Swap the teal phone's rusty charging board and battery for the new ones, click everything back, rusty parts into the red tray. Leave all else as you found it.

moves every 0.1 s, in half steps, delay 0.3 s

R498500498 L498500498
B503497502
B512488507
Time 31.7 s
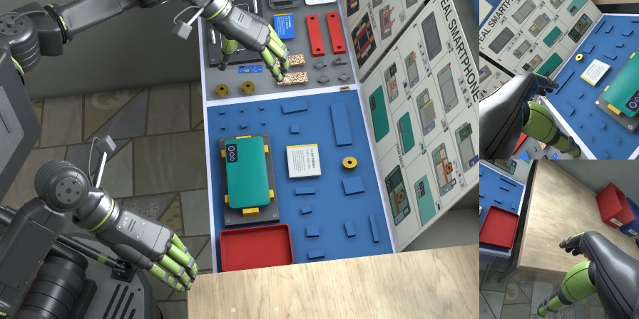C552 R439774411500600499596500471096t515488623i521606624m504606625r487607622l472604602e369756362 L477781519500600500405500530096t515512623i521394624m504394625r487393622l472396602e424774580

B523477513
B532468517
B537464520
L502502496 B538463521
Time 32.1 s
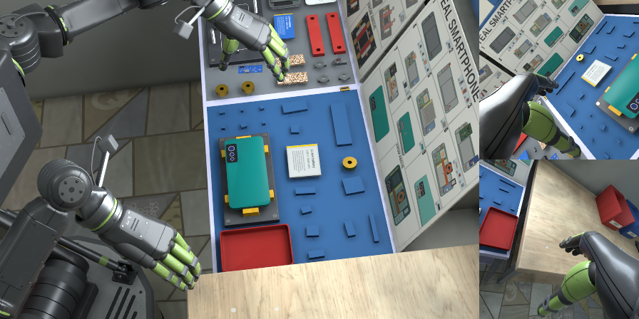C552 R442773410500600498596500472096t515488623i521606624m504606625r487607622l472604602e371756360 L478781518500600500404500528096t515512623i521394624m504394625r487393622l472396602e425774578

R498500504 B535466519
B527473515
B517484510
hold
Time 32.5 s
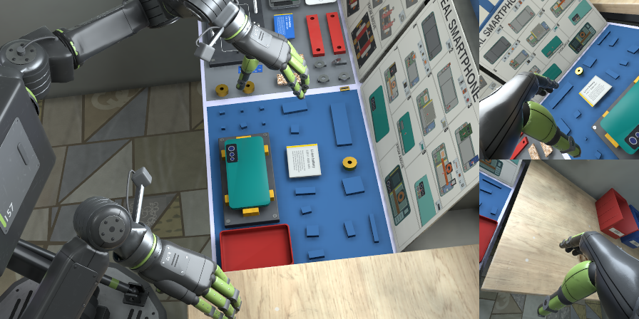C552 R458775395499600499597500478096t515488623i521606624m504606625r487607622l472604602e388757343 L488781505500600501403500523096t515512623i521394624m504394625r487393622l472396602e430774564

hold
hold
hold
hold
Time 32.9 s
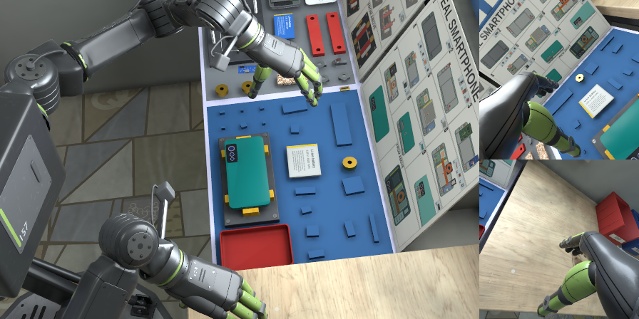C552 R465775391499600499598501480096t515488623i521606624m504606625r487607622l472604602e399756335 L492782501500600501402499520096t515512623i521394624m504394625r487393622l472396602e432774558

hold
hold
hold
hold
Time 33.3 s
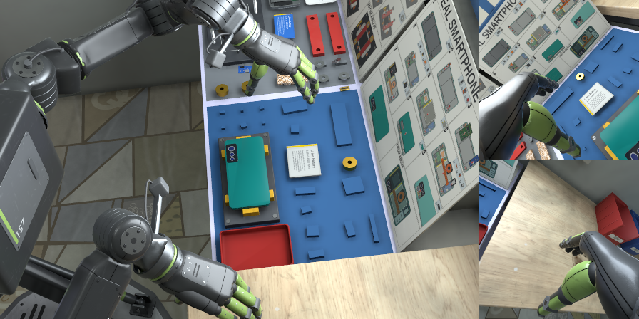C552 R464774391500600499598500480096t515488623i521606624m504606625r487607622l472604602e398756336 L491781502500600500402500521096t515512623i521394624m504394625r487393622l472396602e431774558

Lr500504501
Li501500500m501500500r500524499l501512505
Li502500500m502500500r501557481l504543504
Li502500500r502558455l507562480
Lr503535451l505547455
Lr501509469l502519458
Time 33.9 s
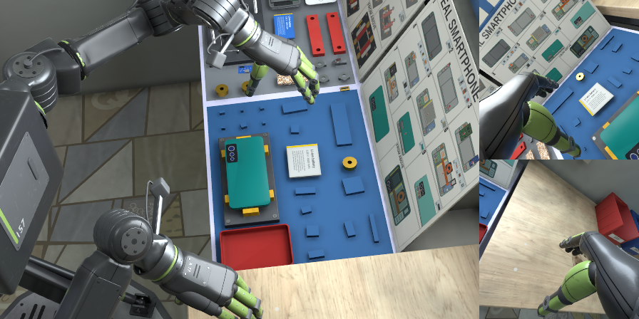C552 R464774391500600499598500480096t515488623i521606624m504606625r487607622l472604602e398756336 L491781502500600500402500521096t515512623i521394624m504394625r488402623l472399604e431774558

Ll500501480
Lr500500495l501499493
L494502492500498500500t500495501i500506501m500505500
L479510477500494500500
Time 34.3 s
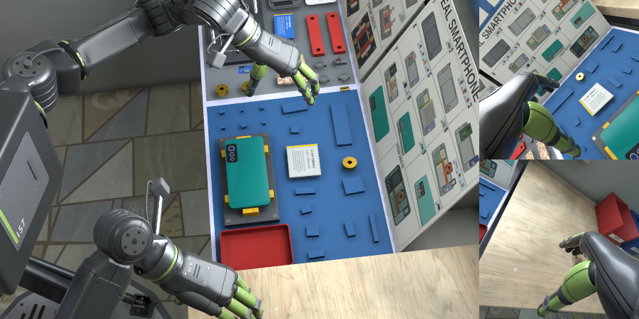C552 R464774391500600499598500480096t515488623i521606624m504606625r487607622l472604602e398756336 L491781502500600500402500521096t515512623i523394624m506394625r490460572l478462567e431774558

L462522458500490500500t500495501m500505500r500500499l500500499
L447534440500482500500t500494501i500502500m500501500
L441544431502476500500t500499500i501500500m500502500e515512481
L441552431502476500500e515500483
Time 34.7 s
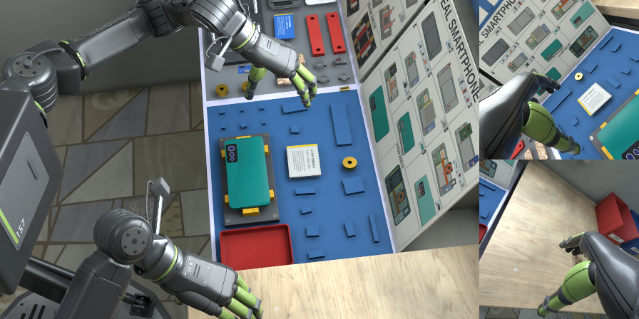C552 R464774391500600499598500480096t515488623i521606624m504606625r487607622l472604602e398756336 L489782500500600500402500518094t515508624i523400625m506398625r490460567l479461560e432775558

L449552440500478500500e513488483
L462546458500484500500e508488490
L477534475500490500500e500490500
L487516489
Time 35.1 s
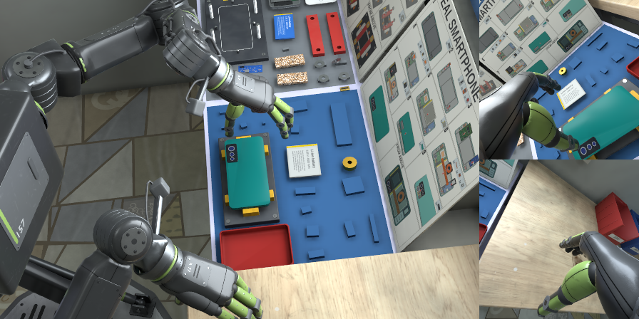C552 R464774391500600499598500480096t515488623i521606624m504606625r487607622l472604602e398756336 L477792486501600501400501503090t515505624i524401625m506400625r490460566l479461560e436776552

hold
L498500498500500502500
hold
hold
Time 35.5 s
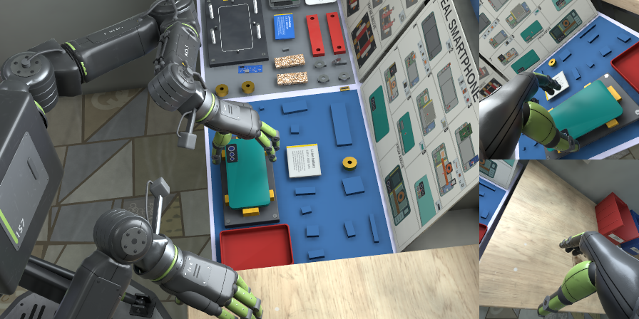C552 R464774391500600499598500480096t515488623i521606624m504606625r487607622l472604602e399756336 L472799480501600501400501494090t515506624i524400625m506401625r490460566l479461560e438774550

hold
hold
L496498496
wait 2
L498516496
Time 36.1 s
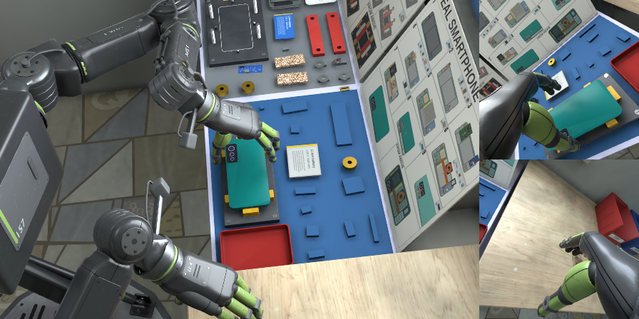C552 R464774391500600499598500480096t515488623i521606624m504606625r487607622l472604602e398756336 L472799480500600501400500494090t515506624i524400625m506401625r490460566l479461560e438774550

L498534496
L500540498
L500538498498500500500
L498528498
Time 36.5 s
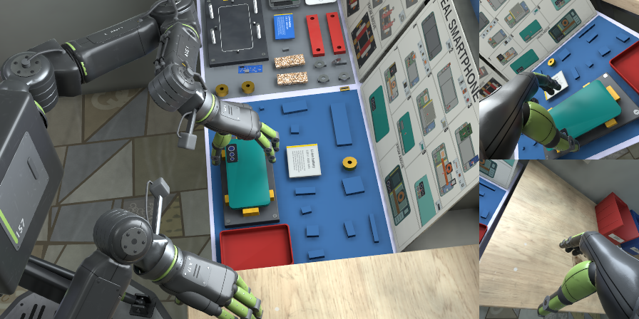C552 R464774391500600499598500480096t515488623i521606624m504606625r487607622l472604602e398756336 L472801480500600501400500494090t515506624i524400625m506401625r490460566l479461560e438774549

L498516498
hold
L498502496
hold
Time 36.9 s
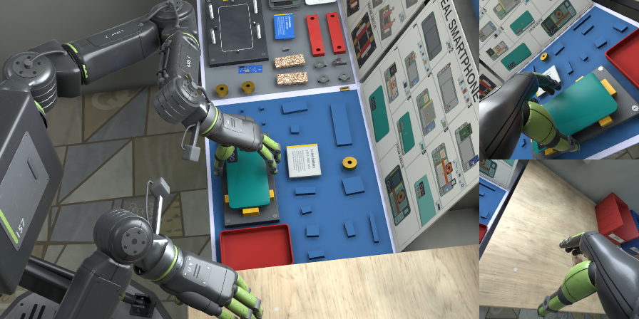C552 R464774391500600499598500480096t515488623i521606624m504606625r487607622l472604602e398756336 L472808480500600500400500494090t515506624i524400625m506401625r490460566l479461560e437778551

hold
Lt500493500i500506500m500506500
L498500500t500495501i500502500m500501500
Lt500487501i499506501m500506500r500499498l500500499
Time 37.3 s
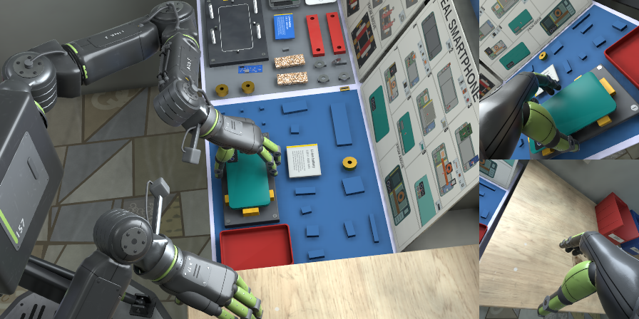C552 R464774391500600499598500480096t515488623i521606624m504606625r487607622l472604602e398756336 L472809480500600500400500494090t515506624i524400625m506401625r490460566l479461560e437779551

Lt500496500i500505500m500505500r500499500l501500500
L496498498t500501499i500504500
Li500498500m501501500r500500501
Lt500489501i499503501m500506500r500500499l500500499
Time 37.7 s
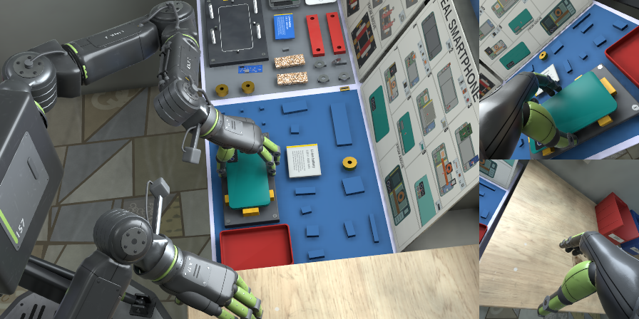C552 R464774391500600499598500480096t515488623i521606624m504606625r487607622l472604602e398756336 L472810480500600500400500494077t515497625i524406626m506406625r490460565l479461559e437779551

Lt501477500i499510501m500511499r500500497l500500497
Lt501471498i499514500m500515498
Lm500515498r500500497l501500497
Lt501472497i500514500m500516498r500500497
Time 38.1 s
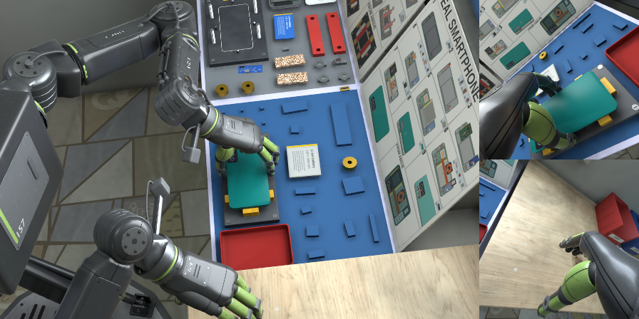C552 R464774391500600499598500480096t515488623i521606624m504606625r487607622l472604602e398756336 L472809480500600500400500494074t515496625i523407626m506408625r490460565l479461559e437779551

Lr500500497l501499498
Lr500500497l500500498
Li499514500l500500498
Lr500499497l500500498
hold
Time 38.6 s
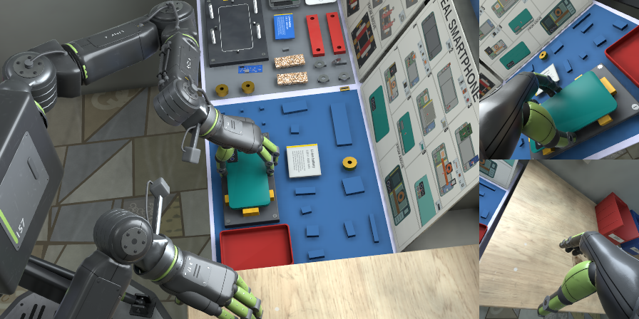C552 R464774391500600499598500480096t515488623i521606624m504606625r487607622l472604602e398756336 L472809480499600500400499494072t515495625i524408626m507409625r490460560l479460554e437779551

hold
L498498496r499499498l500499499
L498496496
hold
L498494496r500498499l500499499
hold
L498492498
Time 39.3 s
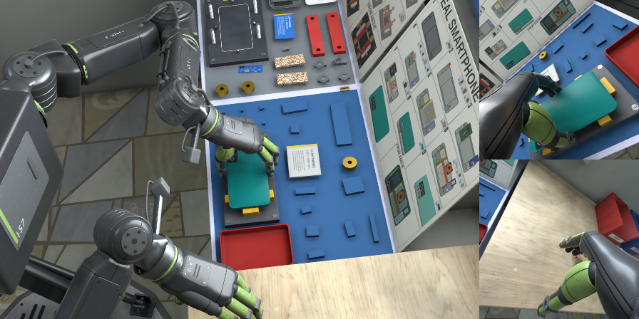C552 R464774392500600499598500480096t515488623i521606624m504606625r487607622l472604602e398756336 L472809480499600500400499494072t515495625i523409626m506409625r490458557l479460552e437779551

hold
L498490496
hold
L498496500
L498492500
L498488498
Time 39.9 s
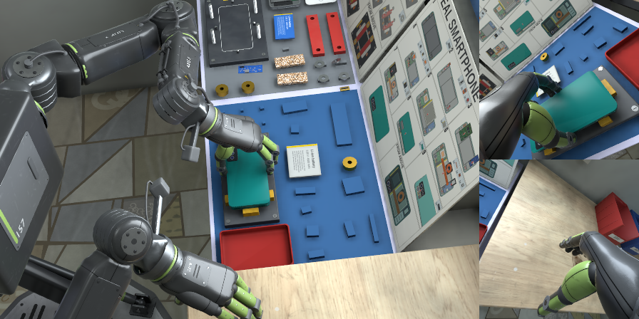C552 R464774391500600499598500480096t515488623i521606624m504606625r487607622l472604602e398756335 L472808480500600500400500494072t515496625i524409626m507409625r490457556l478459551e437778550

L498482498
L496480498
L496486498
hold
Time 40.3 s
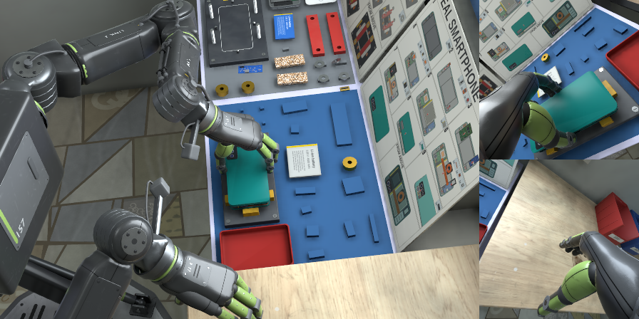C552 R464774391500600499598500480096t515488623i521606624m504606625r487607622l472604602e398756336 L472806480500600500400500494072t515496625i524409626m507409625r490457556l478459551e437778550

hold
hold
L516494509
L535490524
